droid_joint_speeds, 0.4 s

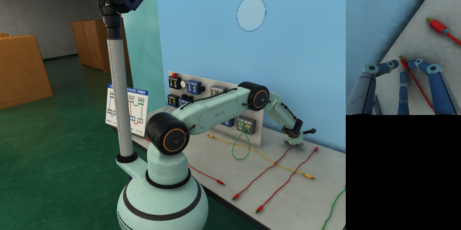R joints 14 72 58 79 19 83, 791 -126 23, 69 14 -71, -70 -15 -70, 25, tips 0 -21 146, 18 10 146, -18 10 147. Torso joints 318. Base. Camera -413 -542 738, 57 71 -41, 76 -65 -7

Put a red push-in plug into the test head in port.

[-0.02, 0.07, -0.10, -0.06, -0.03, 0.09, 0.82, 0.000, 0.000, 0.000, 0.000, 0.000, 0.000, 0.000, 0.000, 0.000, 0.000, 0.000, 0.000, 0.000]
